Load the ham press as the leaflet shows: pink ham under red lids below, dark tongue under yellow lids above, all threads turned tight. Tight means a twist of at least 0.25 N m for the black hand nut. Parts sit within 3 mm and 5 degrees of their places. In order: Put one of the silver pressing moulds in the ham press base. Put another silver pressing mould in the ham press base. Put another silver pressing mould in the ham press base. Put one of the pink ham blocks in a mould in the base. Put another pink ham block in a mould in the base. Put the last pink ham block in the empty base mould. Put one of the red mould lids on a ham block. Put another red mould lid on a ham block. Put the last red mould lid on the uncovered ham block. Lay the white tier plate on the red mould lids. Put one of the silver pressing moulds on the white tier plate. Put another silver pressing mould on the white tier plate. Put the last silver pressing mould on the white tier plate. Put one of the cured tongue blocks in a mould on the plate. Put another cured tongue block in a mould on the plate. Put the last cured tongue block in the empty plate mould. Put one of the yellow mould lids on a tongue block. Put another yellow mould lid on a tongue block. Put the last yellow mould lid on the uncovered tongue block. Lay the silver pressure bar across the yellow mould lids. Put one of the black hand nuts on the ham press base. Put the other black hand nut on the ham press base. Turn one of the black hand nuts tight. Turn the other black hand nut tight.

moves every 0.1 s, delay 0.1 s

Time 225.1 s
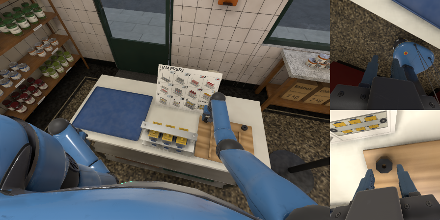C557 R568711366500600500598500480050e559634289 L384694315500600500600500504030e439653260

R501505504500509500500
R501505503500508500500
R500506502500507500500
R500510500
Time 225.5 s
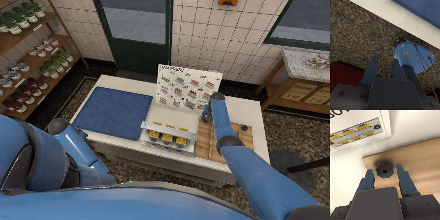C557 R569714368500600500594500467050e559632292 L384694315500600500600500504030e439653260

R500512500
R500508500
hold
R500500500
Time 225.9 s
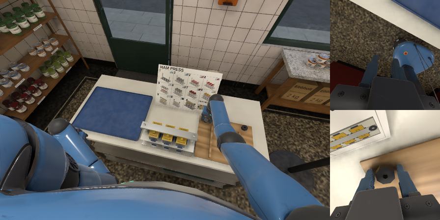C557 R568718368500600500593500464050e559630294 L384694315500600500600500504030e439653260

R500500500500500500476
hold
hold
hold
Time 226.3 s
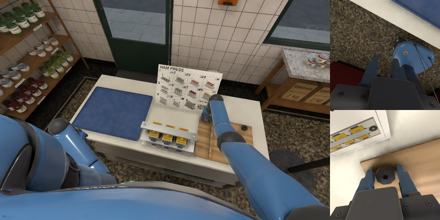C557 R569718368500600500593500464050e559630295 L384694315500600500600500504030e439653260

hold
hold
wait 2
R499491499500499500500
R497483499500496500500
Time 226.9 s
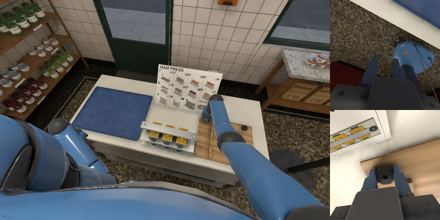C557 R568718368500600500593500464036e559630295 L384694315500600500600500504030e439653260

R492477497500491500500
R488473496499486500500
R485473495499483500500
R483473496499482500500
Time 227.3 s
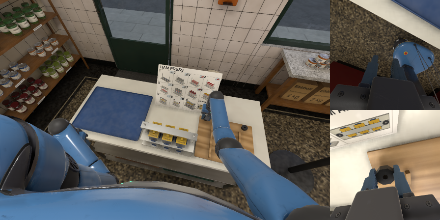C557 R565708367500600500597500476036e557634289 L384694315500600500600500504030e439653260

R481475496499482500500
R480477495499482500500
R478478495499482500500
R477479495500482501500
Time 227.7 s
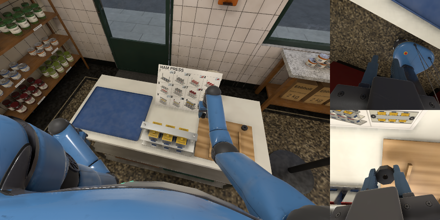C557 R557697365500600499600500504036e554637286 L384694315500600500600500504030e439653260

R476481495500481501500
R475483495500481500500
R473484495500482500500
R472485495500482500500
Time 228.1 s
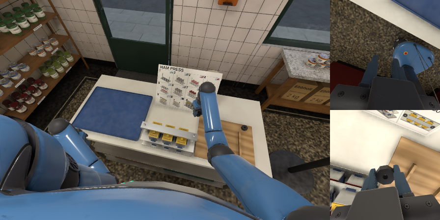C557 R546688363500600500594500533036e549638284 L384694315500600500600500504030e439653260

R472485495501482500500
R472486495501482500500
R471487495500482500500
R470487495500482501500
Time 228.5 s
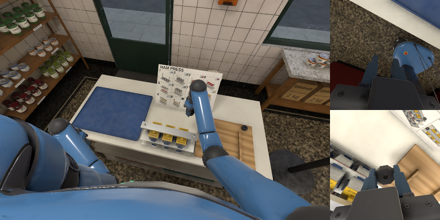C557 R534682361500600501581499558036e544639283 L384694315500600500600500504030e439653260

R470488495501482501500
R470488495502482500500
R470489495502482500500
R470489494501482500500
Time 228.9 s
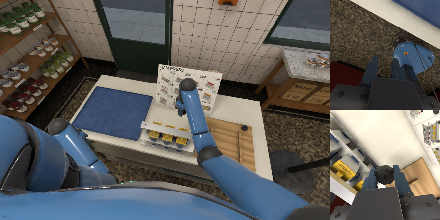C557 R520676359500600502562498578036e539638282 L384694315500600500600500504030e439653260

R470489494501482500500
R471489494501482501500
R471490494502482501500
R470491493502482500500
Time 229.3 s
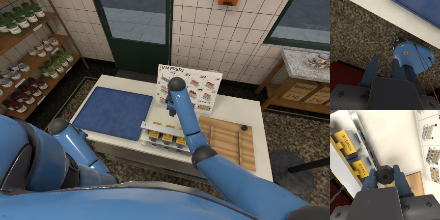C557 R507672356499600504537497593036e534637282 L384694315500600500600500504030e439653260

R471492493501482500500
R472492493501482500500
R472493492501482500500
R472495491501482500500
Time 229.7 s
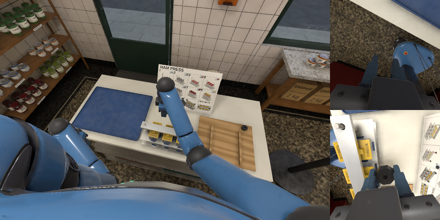C557 R494668353497600506510494599036e528636282 L384694315500600500600500504030e439653260

R473496490501482500500
R475497489500482499500
R476499488499482499500
R476500488499482499500
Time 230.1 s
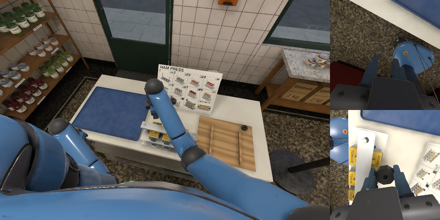C557 R482666349497600506482493598036e523635281 L384694315500600500600500504030e439653260

R477502486499482499500
R478504486499482498500
R481505486498483498500
R483505486498485498500
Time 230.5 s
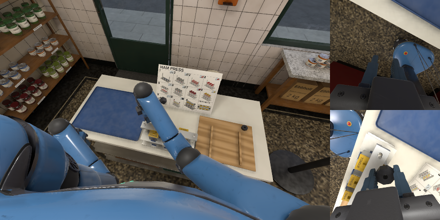C557 R471667343498600504455496589036e518633280 L384694315500600500600500504030e439653260

R487504489498489499500
R492503493499493500500
R495503495499496500500
R497502496
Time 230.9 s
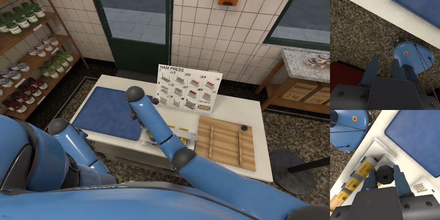C557 R466669339499600501440499580036e515633279 L384694315500600500600500504030e439653260

R498500499500499500500
R500500500
hold
hold
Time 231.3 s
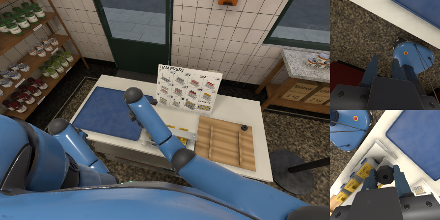C557 R464670338500600500438500578036e514632278 L384694315500600500600500504030e439653260

hold
R501500500
R502501501
R503502502
R504502503
R504502503
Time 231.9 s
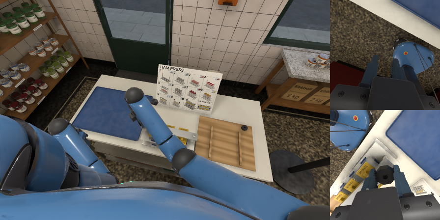C557 R465670338500600500438500578036e514633278 L384694315500600500600500504030e439653260

R504502502
R503502502
R502502502
R501503501
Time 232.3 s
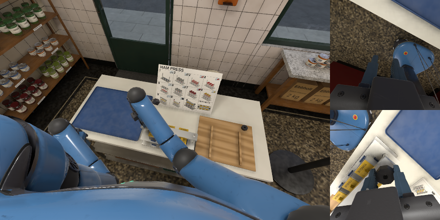C557 R467672339500600500438500578036e515633279 L384694315500600500600500504030e439653260

R501504500
R501505500
R500505500
R500505500
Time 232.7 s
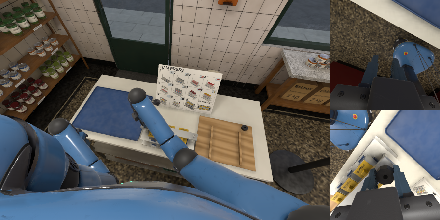C557 R467674340500600500438500578036e516633279 L384694315500600500600500504030e439653260

R500505500
R500504500
R500504499
R500503499
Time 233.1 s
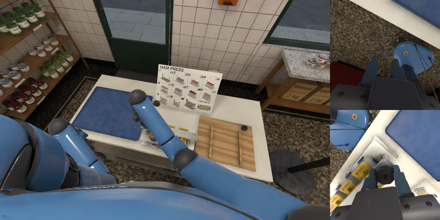C557 R467676340500600500438500578036e516634278 L384694315500600500600500504030e439653260

R500499500
hold
hold
hold
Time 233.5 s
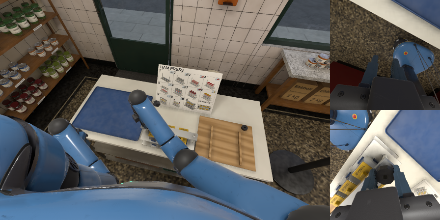C557 R467676340500600500438500578036e516634278 L384694315500600500600500504030e439653260

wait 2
R500500500500523500500
R500500500500545500500
R500500500500551500500
R500500499500552500500
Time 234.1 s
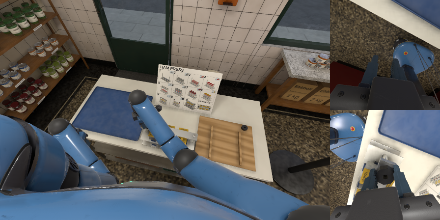C557 R467676340500600500477500597036e516633278 L384694315500600500600500504030e439653260

R500500499500553500500
R500500499500552500500
R500500499500552500500
R500500499500552500500
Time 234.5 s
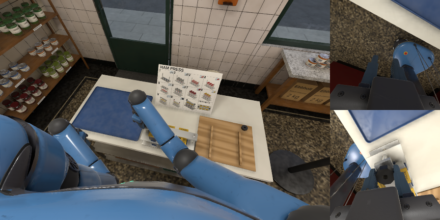C557 R467676340500600500555500584036e516634278 L384694315500600500600500504030e439653260

R500500499500552500500
R500500499500553500500
R499500498500552500500
R499500498500552500500
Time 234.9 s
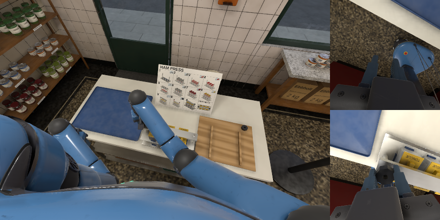C557 R467676340500600500598500518036e516633278 L384694315500600500600500504030e439653260

R499500498500552500500
R499500498500552500500
R499500498500552500500
R499500498500552500500
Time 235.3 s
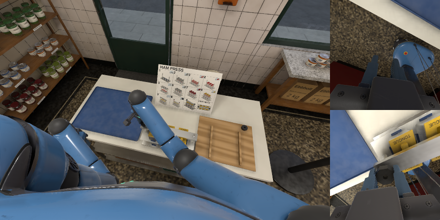C557 R467676340500600500581500442036e516633278 L384694315500600500600500504030e439653260

R498500499500553500500
R498500499500552500500
R498500499500552500500
R498500499500552500500
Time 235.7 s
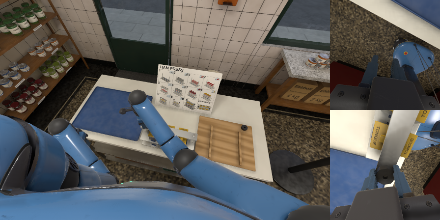C557 R467676340500600500514500401036e515633278 L384693315500600500600500504030e439653260

R498500499500552500500
R498500499500549500500
R498500499500530500500
R498500500500510500500
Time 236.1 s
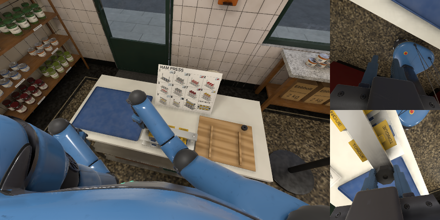C557 R467676340500600500443500418036e516634278 L384693315500600500600500504030e439653260

hold
hold
R499500500
hold
hold
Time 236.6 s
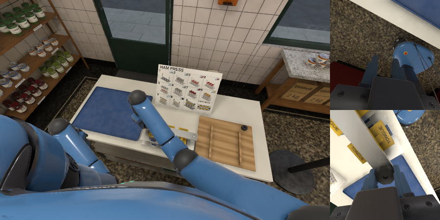C557 R467676340500600500440500420036e516634278 L384693315500600500600500504030e439653260

hold
R499500500500500500514
hold
hold
hold
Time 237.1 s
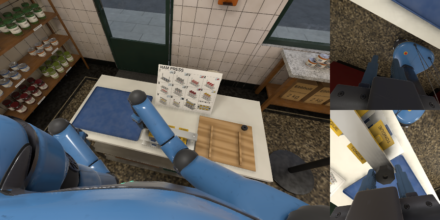C557 R467677340500600500440500420049e516634278 L384693315500600500600500504030e439653260

R500496500
R500489500
R501483501501498501500
R504482503502495502500
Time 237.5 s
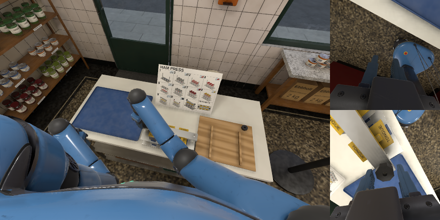C557 R467673340500600500440500420050e516633279 L384694315500600500600500504030e439653260

R510483505504492503500
R517484509506489503500
R523486512506486502500
R531492513505484501500
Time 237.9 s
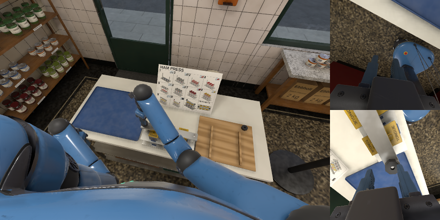C557 R473666343495600507452504412050e519635278 L384694315500600500600500504030e439653260

R537499513504483500500
R542506513502483498500
R544510513501483496500
R546514512500484496500
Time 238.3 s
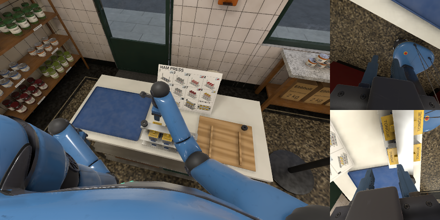C557 R490666349494599510477509403050e527638278 L384694315500600500600500504030e439653260

R546517511499485496500
R546519510498484496500
R546519508498484497500
R547519506498484497500
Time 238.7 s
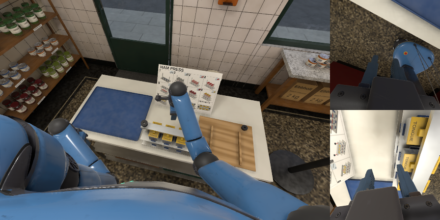C557 R511674354497600507502507400050e536641278 L384694315500600500600500504030e439653260

R546519505498484497500
R546519504499483498500
R545519503499483498500
R545519503499483498500
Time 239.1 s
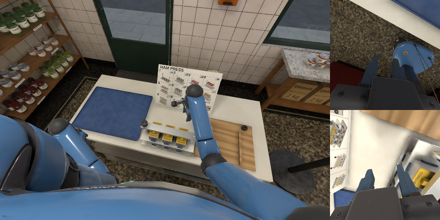C557 R531683356499600504528505404050e544642277 L384694315500600500600500504030e439653260

R545518503499482498500
R545519502499482499500
R544519502499483499500
R543518502498485499500
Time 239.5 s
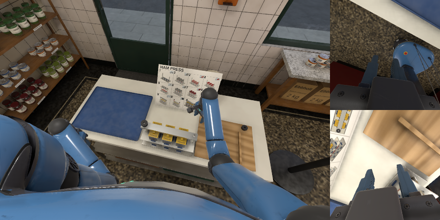C557 R552692357499600502553502415050e551643276 L384694315500600500600500504030e439653260

R538516503499487499500
R527512502500490500500
R516507501499494500500
R507502500
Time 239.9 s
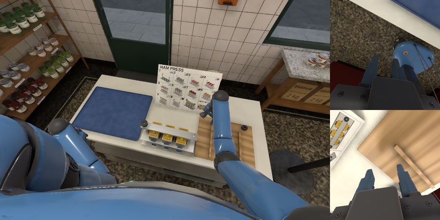C557 R566698358499600500567501426050e556642278 L384693315500600500600500504030e439653260

hold
hold
hold
hold
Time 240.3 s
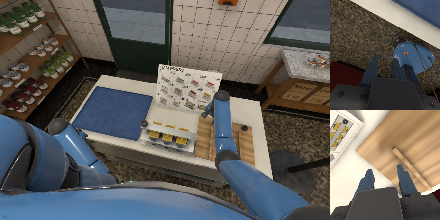C557 R567698358500600500568500426050e557641279 L384694315500600500600500504030e439653260

hold
B499497501
B498491503
B497483505
B496476507
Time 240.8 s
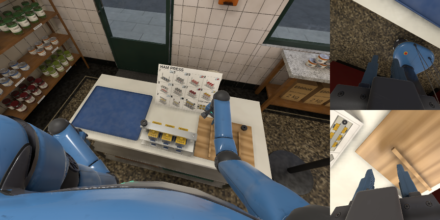C557 R568698358500600500568500426050e558641279 L385694315500600500600500504030e440653260

R503500499 B494469509
B493463511
B493458512
B492454514
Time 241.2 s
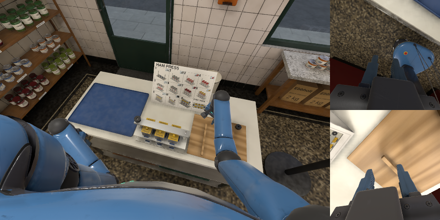C557 R567698358500600500568500426050e555641280 L384694315500600500600500504030e437653261

B491450515
B490447516
B490446516
B490445516
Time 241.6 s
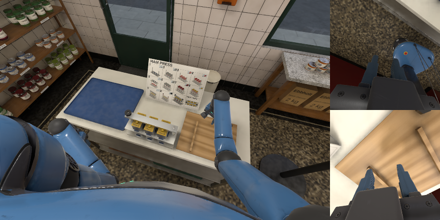C557 R567698358500600500568500426050e555641280 L384694315500600500600500504030e437653262

B491446516
B491447516
B491449515
B491453514
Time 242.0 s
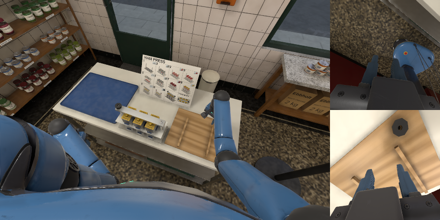C557 R567698358500600500568500426050e554641280 L384693315500600500600500504030e436653262

B492458513
B493463511
B494468509
B495475508
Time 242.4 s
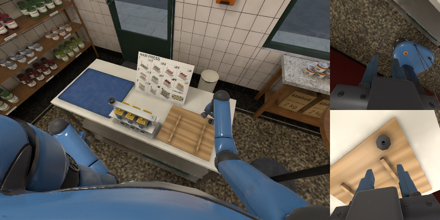C557 R567698358500600500568500426050e555641280 L384693316500600500600500504030e437653262

B497482506
B499490503
hold
hold
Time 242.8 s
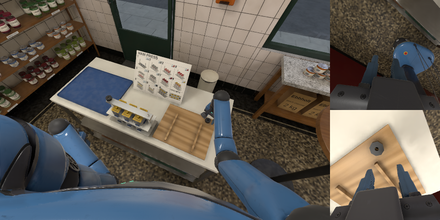C557 R566699358500600500568500426050e556641280 L383693315499600500600501504030e438653261

hold
hold
hold
hold
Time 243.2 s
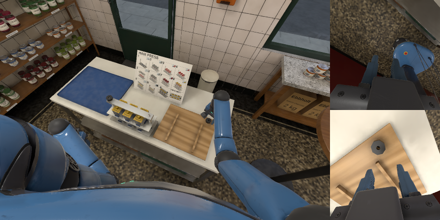C557 R567698358500600500568500426050e558641279 L384694315500600500600500504030e440653260

hold
hold
hold
R501506504
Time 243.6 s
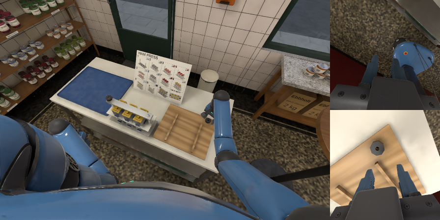C557 R567698358500600500568500426050e557641279 L384693315500600500600500504030e439653260

R503514508
R505521512
R506524514
R505520512
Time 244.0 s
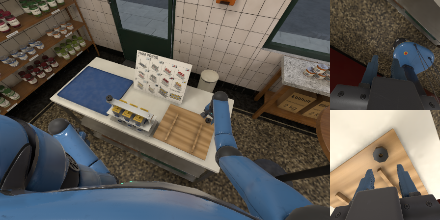C557 R569706362500600499568500426050e558639283 L384694315500600500600500504030e439653260

R503514508
R502506504
hold
R500499500
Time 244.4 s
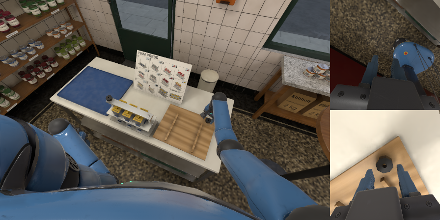C557 R570711365500600499568500426050e559635288 L384694315500600500600500504030e439653260

R500500499500499500500
R500500500
hold
R500500501
